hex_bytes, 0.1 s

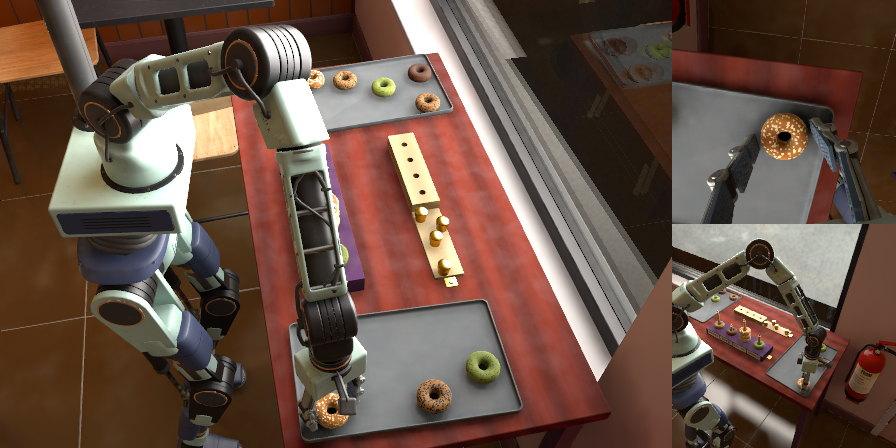R -18 1085 511, 0 100 0, -84 0 -54, 70. Base. Camera 1113, -1 76 64, 100 1 0

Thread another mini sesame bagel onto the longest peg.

7FC7FE803800800800A27800800800
